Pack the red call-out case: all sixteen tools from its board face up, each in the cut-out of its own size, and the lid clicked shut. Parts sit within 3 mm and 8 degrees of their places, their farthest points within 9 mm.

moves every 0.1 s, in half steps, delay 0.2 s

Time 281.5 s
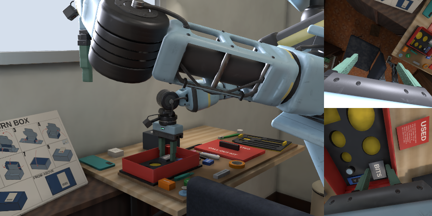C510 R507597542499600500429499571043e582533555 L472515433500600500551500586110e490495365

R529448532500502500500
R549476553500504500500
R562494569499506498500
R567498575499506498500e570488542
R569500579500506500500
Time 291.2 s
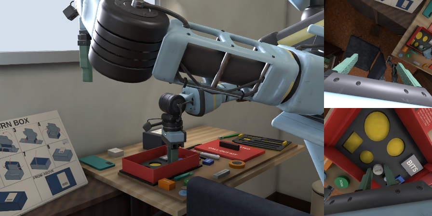C510 R511597519500600501474499597033e579534552 L472515432500600500551500586110e491494365

R523450454500512500500
R536480424499520498513
R545502406499524498500
R547512405500526500500
R541536419500522500500
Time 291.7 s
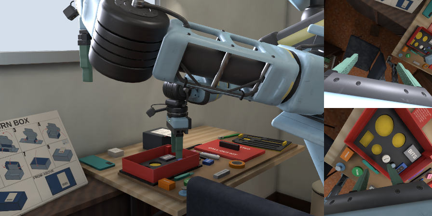C510 R516586507500600501485499599056e578532551 L472515432500600500551500586110e491495365

R530558441500516500500
R514554467
R506536490
R502516499
hold
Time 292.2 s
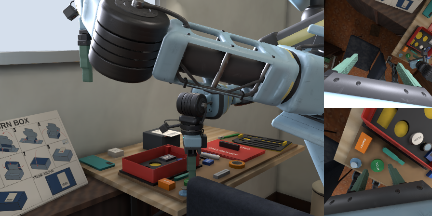C510 R524596491500600501499499600056e576540547 L472515432500600500551500586110e491494365

R498500501
R498500501500502500500
hold
R500500500
R500502500
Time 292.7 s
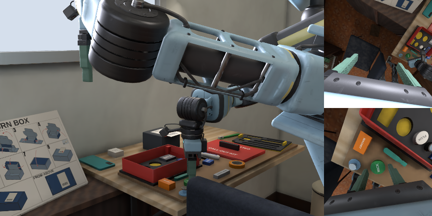C510 R524598491500600501500499600056e576540547 L472515432500600500551500586110e491494365

R500506500
R500512500
R500514500e500500500
R500512500
hold
R500502500
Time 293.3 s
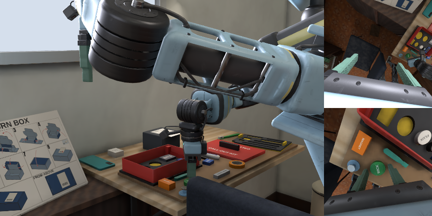C510 R524600491500600501500499600056e576541546 L472515432500600500551500586110e491494365

R500502500500500500485
hold
hold
hold
R500496500
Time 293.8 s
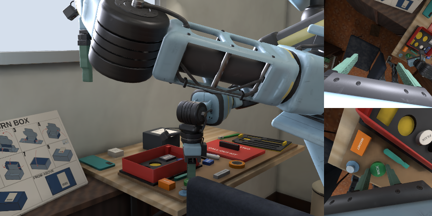C510 R524601491500600501500499600042e576541546 L472515432500600500551500586110e491494365

R500484500
R497468504
R486442516500504500500
R473424535500506500500
R457436559500510500500
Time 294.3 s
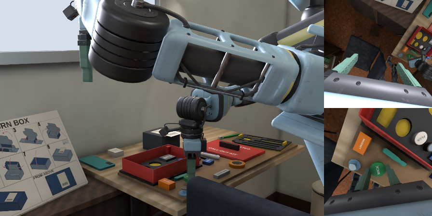C510 R523593492500600501501499600042e576537547 L472515432500600500551500586110e491495365

R446460577500514500500
R439482585500516500500
R437496586500516500500
R439508585500516500500
R440518582500516500500
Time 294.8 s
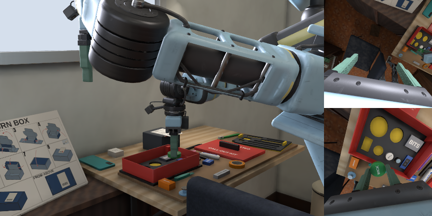C510 R509583512500600501514499599042e575530550 L472515433500600500551500586110e491494365

R447542574501514502500
R457560559501512502500
R476554536
R489534513
R496518502
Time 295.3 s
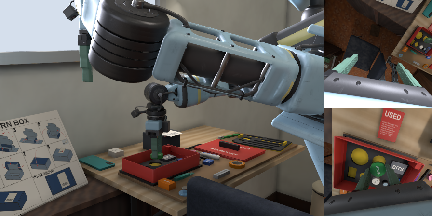C510 R496594530500600500525500597042e571533544 L471515433500600500551500586110e491495365

hold
hold
hold
R500506500500502500500
R499510498
R499512498
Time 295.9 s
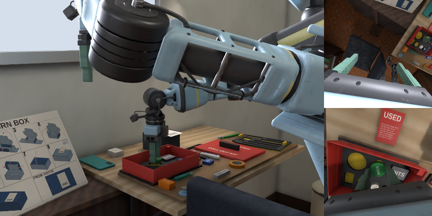C510 R496596530500600500525500597042e571534543 L472515433500600500551500586110e491494365

R500510500
hold
R500502500
hold
hold
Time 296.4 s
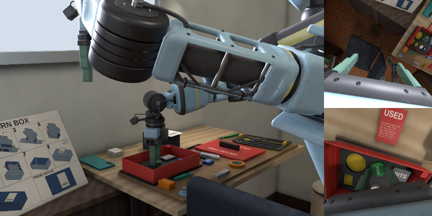C510 R496598530500600500526500597042e571535543 L472515432500600500551500586110e491494365

R501504502
R501506502500500500507
hold
hold
hold
R500498500
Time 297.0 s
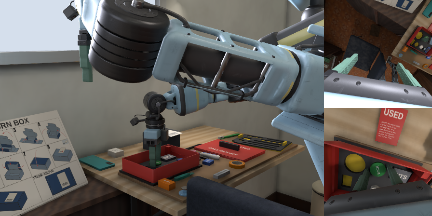C510 R496599530500600500526500597049e571535543 L472515432500600500551500586110e491494365

R499486498
R501468493500502500500
R505444468500510500500
R513430439500520500495
R518448415500528500500
R521476403500532500500
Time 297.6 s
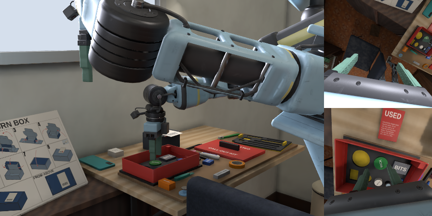C510 R497588523500600501533500594045e571531544 L472515433500600500551500586110e491494365

R522494397499534498500
R522498397499536498496
R523502399500534500500
R522508406500532500500
R516530432500524500500
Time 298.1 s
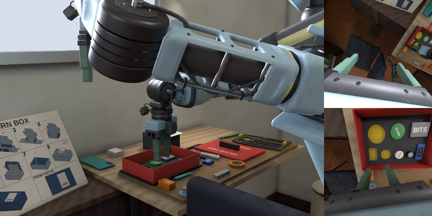C510 R503585496500600501561500579040e567533538 L472515432500600500551500586110e491494365

R509548461500514500500
R503546485
R501532497
R500516500
hold
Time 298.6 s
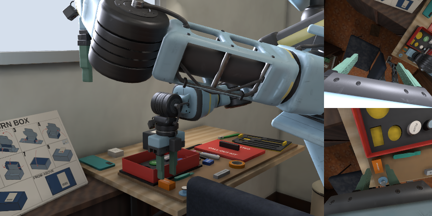C510 R505595486500600501570499571040e566539533 L472515433500600500551500586110e491494365

hold
hold
R500506500
R500514500
R500518500
R500514500
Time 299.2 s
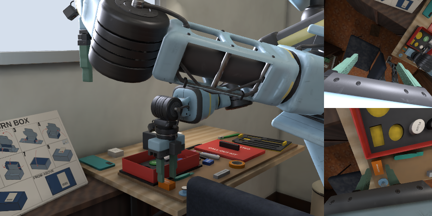C510 R505597486500600501570500572040e566540533 L472515432500600500551500586110e491494365

R500508500
hold
hold
R500500500500500500485
hold
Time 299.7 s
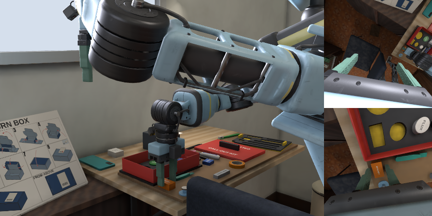C510 R505599486500600501570500572040e566541532 L472515432500600500551500586110e491494365

hold
R500500500500500500496
R500498500
R500488500
R500472500
R499446503
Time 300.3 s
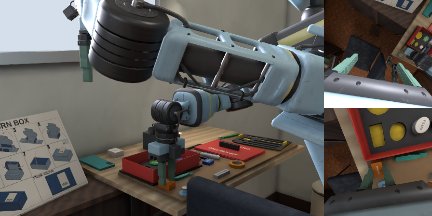C510 R505598486500600501570500572027e566541532 L472515432500600500551500586110e491495365

R493426508
R480432531
R465456553499500498500
R455486569
R455514569500502500500
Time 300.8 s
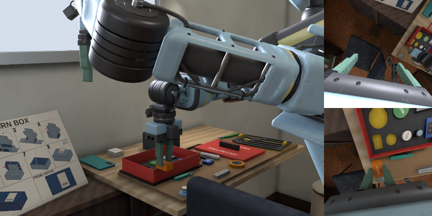C510 R501583492500600501570500572027e564532535 L472515432500600500551500586110e491494365

R467542549
R482558526
R492550511
R497530504
R500512500
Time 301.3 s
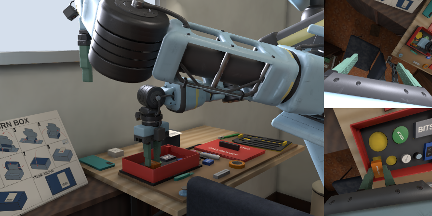C510 R494593504500600500570499571027e564535533 L472515432500600500551500586110e491495365

hold
hold
hold
R500506500
R500510500501500502500
R500512500
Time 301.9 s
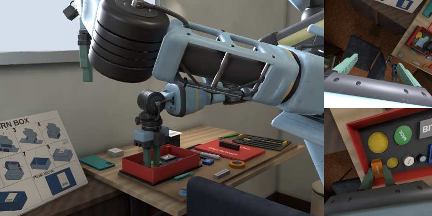C510 R494595504500600501570500571027e564536533 L472515432500600500551500586110e491494365

R500512500
hold
hold
R500500500
hold
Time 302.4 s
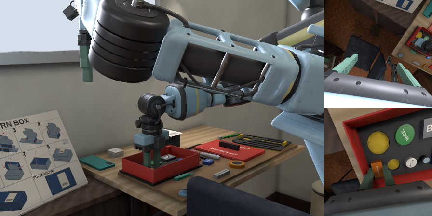C510 R494597504499600501570500571027e565537533 L472515432500600500551500586110e491494365

hold
R500502500
R501506502498500501500
R503504501496500505500
R504500503494500506510
R502500504496500505506
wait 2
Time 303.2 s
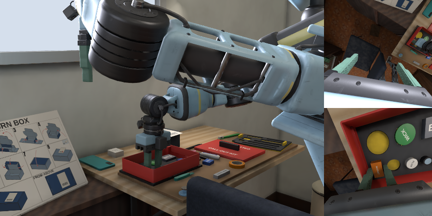C510 R494598504496600498570504571036e567538535 L472515433500600500551500586110e491494365

R499498498
R500488500
R502474499
R504454495
R511438487
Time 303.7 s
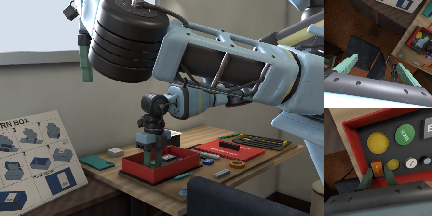C510 R494595504496600498570505571033e567537536 L472515432500600500551500586110e491494365

R527450465501500497500
R545476444
R555492430503500496500
R559500428
R560506425503500496500
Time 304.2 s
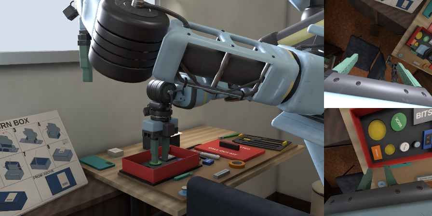C510 R503585493497600499570503571033e567534538 L472515433500600500551500586110e491495365

R561516427
R551534439501500497500
R537548455501500497500
R521542475
R508528489
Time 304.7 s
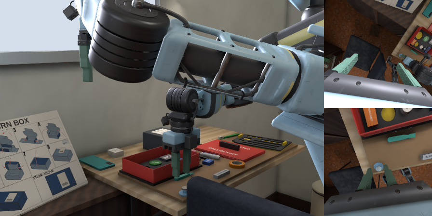C510 R517592476499600501570500571033e567541534 L472515432500600500551500586110e491495365

hold
R500504500
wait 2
R499508503
R499518503
R500520500
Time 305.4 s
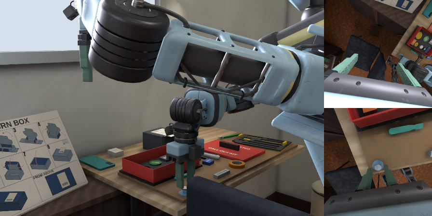C510 R518596474499600501570500571033e567543533 L472515432500600500551500586110e491494365

R500516500
R500510500
R500506500
hold
hold
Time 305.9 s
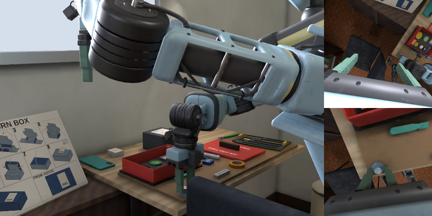C510 R518600475500600501570500571033e568545533 L472515432500600500551500586110e491494365

R500498500500500500484
hold
hold
hold
R500498500
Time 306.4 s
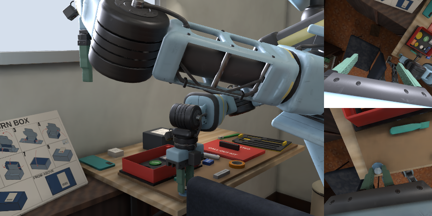C510 R518600475500600501570500571019e568545533 L472515432500600500551500586110e491494365

R497488504
R495474512e496478509
R485450535
R475432559
R467434574
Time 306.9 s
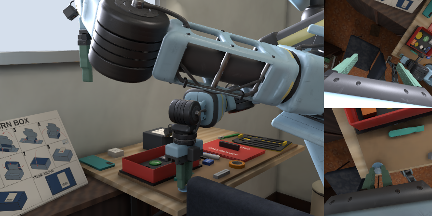C510 R517594478499600501570500571019e567540535 L472515432500600500551500586110e491494365

R465450582
R464472585
R464492585
R465512580
R469526573
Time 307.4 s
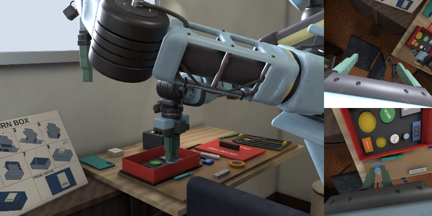C510 R508583500500600500570500571019e570532543 L472515432500600500551500586110e491494365

R479544550
R489556526
R496548509
R499528503
R500512500
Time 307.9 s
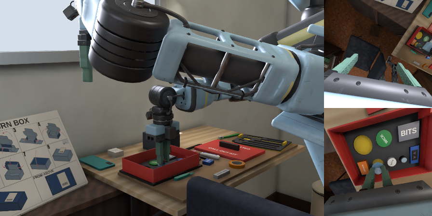C510 R502593512500600500570500571019e572536544 L472515432500600500551500586110e491494365

R500504500
hold
hold
R500504500
R500508500
R500512500
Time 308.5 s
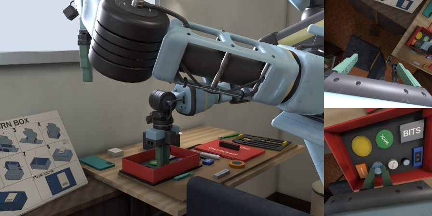C510 R503595512500600501570500571019e572537543 L472515432500600500551500586110e491494365

R500512500
R500508500
hold
R500500500499500498500
hold
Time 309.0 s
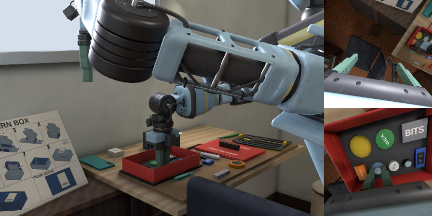C510 R502598512500600501570500571019e572538543 L472515432500600500551500586110e491494365

hold
R500502500
R502506499500500500506
hold
hold
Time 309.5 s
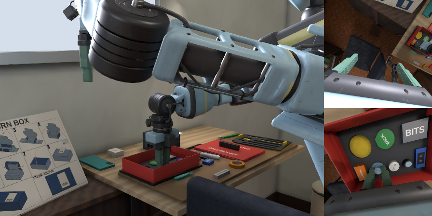C510 R503598512500600500570500571024e572538543 L472515432500600500551500586110e491494365

hold
R500498500
R500486500
R503470501
R517448507500506500500
R538434511500514500508
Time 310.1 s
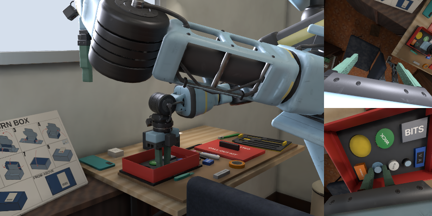C510 R503595512500600500570500571025e572537544 L472515432500600500551500586110e491494365

R565450520500522500500
R587478526502530499519
R597494530499534498500
R599498529499534498512
R601502528499534498500
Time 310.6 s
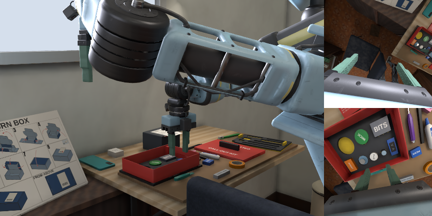C510 R521585517500600501584500554045e586535558 L472515433500600500551500586110e491494365

R601502528499534498511
R601502528499534498500
R599504529499534498500
R599510529499534498500e594492531
R597520528501534497500
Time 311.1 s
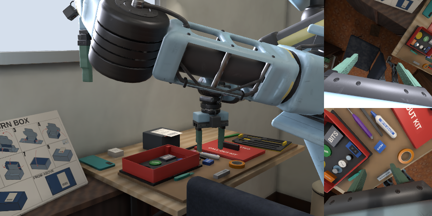C510 R549585524500600500597500525068e610536570 L472515432500600500551500586110e491494365

R585540523501528497500
R567556519500522500500
R540550511500514500500
R515532503
R503516501
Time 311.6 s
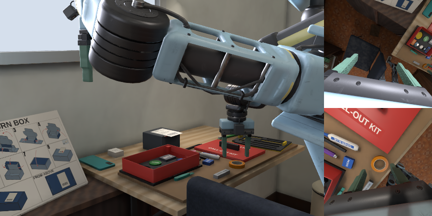C510 R568595530500600500600500501068e631537573 L472515433500600500551500586110e491495365

hold
hold
hold
R497506499
R497512499
R497514499
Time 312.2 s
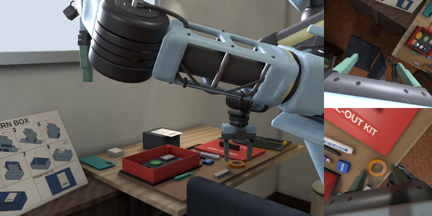C510 R569598530500600501600500501068e631538573 L472515432500600500551500586110e491495365

R498512501
R500508500
hold
hold
R500500500500500500485
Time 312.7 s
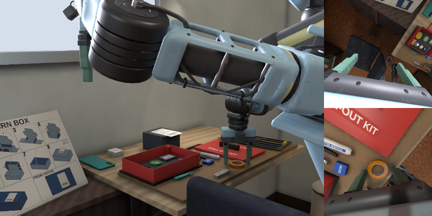C510 R568601530501600501600499501068e631539573 L472515432500600500551500586110e490495365

hold
hold
hold
R498498501
R493486499
R483468498
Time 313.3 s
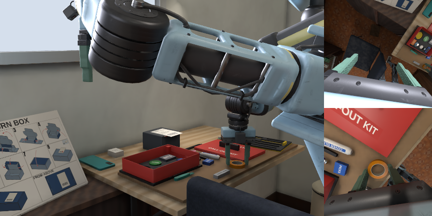C510 R568601530501600501600499501054e631539573 L472515432500600500551500586110e490495365

R458446493
R434434490e430482497
R418438487e418482492
R416452486e417488485
R416474486e421496479
